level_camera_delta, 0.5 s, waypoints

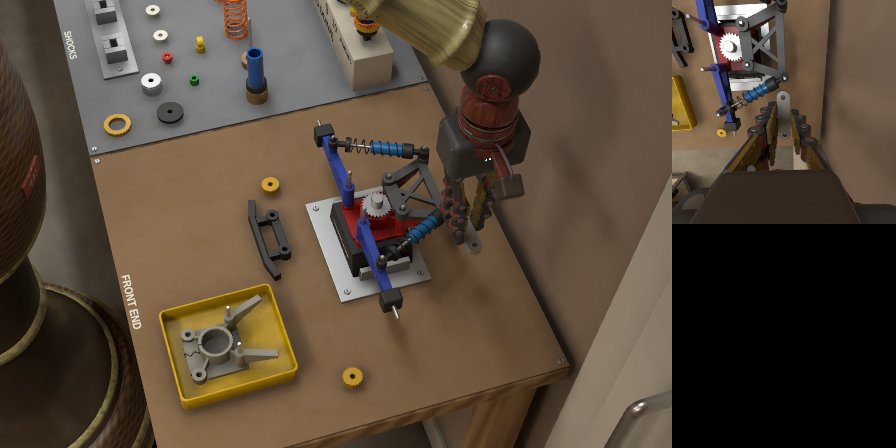R 185 1036 744, 1 100 0, 95 -1 30, 17. Camera 1191, 2 82 58, 100 -2 0

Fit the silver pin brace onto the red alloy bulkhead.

R398474548500500501492
